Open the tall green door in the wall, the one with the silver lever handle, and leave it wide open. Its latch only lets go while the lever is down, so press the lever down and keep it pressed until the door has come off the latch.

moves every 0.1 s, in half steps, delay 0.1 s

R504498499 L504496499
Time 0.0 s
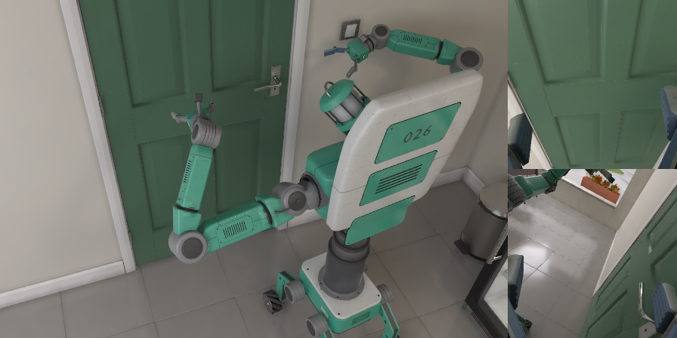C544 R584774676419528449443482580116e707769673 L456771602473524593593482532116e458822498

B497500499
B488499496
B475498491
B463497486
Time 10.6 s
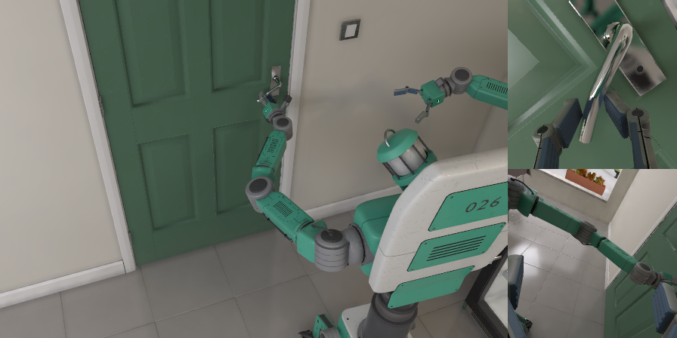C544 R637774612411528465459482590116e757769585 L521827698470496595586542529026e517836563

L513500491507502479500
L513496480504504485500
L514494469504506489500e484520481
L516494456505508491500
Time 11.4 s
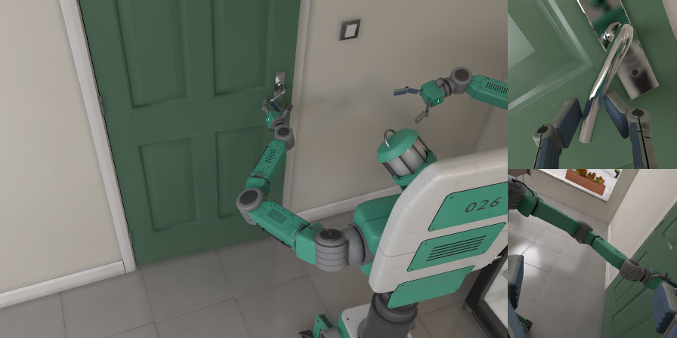C544 R637774612411528465459482590116e757769585 L525829686476495597592532524026e507842554

L508476413495516522500
L505472411495516527500
L504470409496518529500
L503470407496518529500e448468423
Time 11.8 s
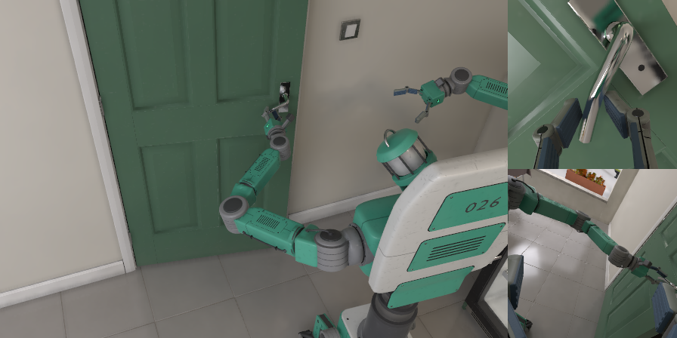C544 R637774612411528465459482590116e757769586 L526825668487497599585551513026e493836540

L501468403496518529500
L501468403496518529500
L499468404498518528500
L498468405500518527500
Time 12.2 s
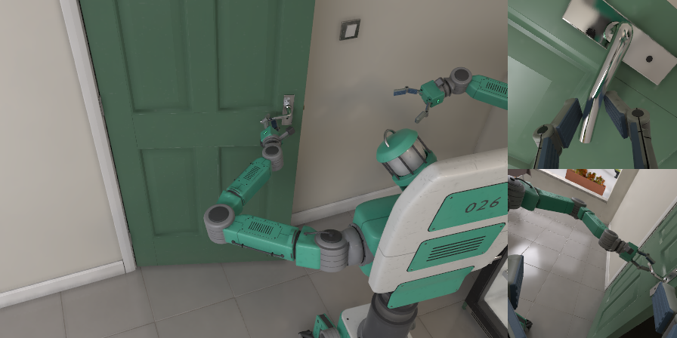C544 R636774612411528465459482590116e757769586 L525821648501499600569572500026e481827521

L498468405502516526500
L494474402503516519500
L491482397500518504500
L487486393500518496500
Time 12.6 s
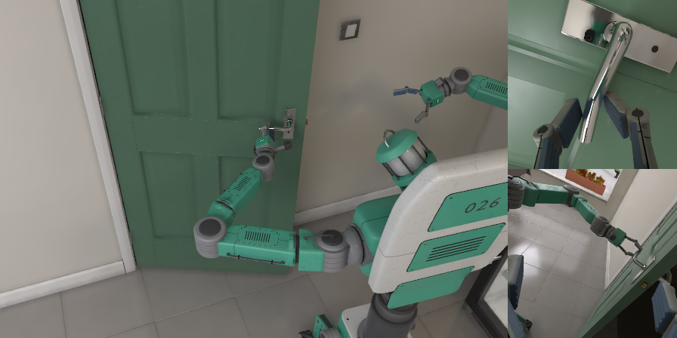C544 R636774612411528465459482590116e757769586 L522817629513500599551586493025e475820500

L483486390502520495500
L482486402502518495500
L484486419499514494500
L488486435499510494500
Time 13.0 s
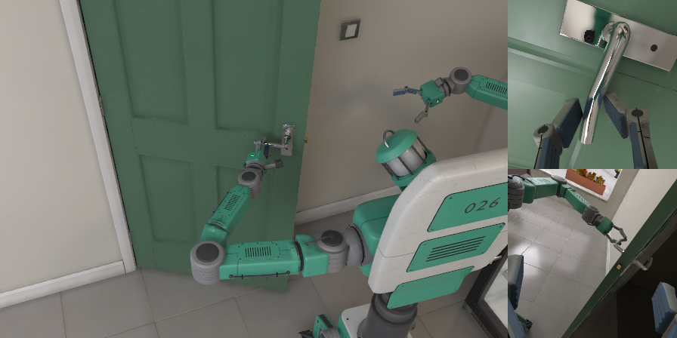C544 R636774612411528465459482590116e757769586 L518817607527500596548586486025e476817475

L486486436498510492500
L478486419498514492500
L470486403498518492500e538454410
L464486395499520494500
